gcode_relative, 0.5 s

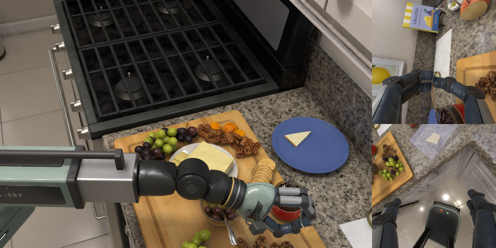R 510 -8 1100, 28 34 -90, 28 -92 -26, 126, tips 0 -75 146, 12 74 147, -12 74 147. L 734 430 1050, 90 26 -34, -26 -30 -92, 0, tips 0 5 128, 12 -7 130, -12 -9 130. Camera 717 -99 1788, -30 64 -71, 90 43 1

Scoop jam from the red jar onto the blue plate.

T2 G91 G1 X1.4 Y-3.5 Z6.1 A2.9 B0.8 C0.4 S0.0
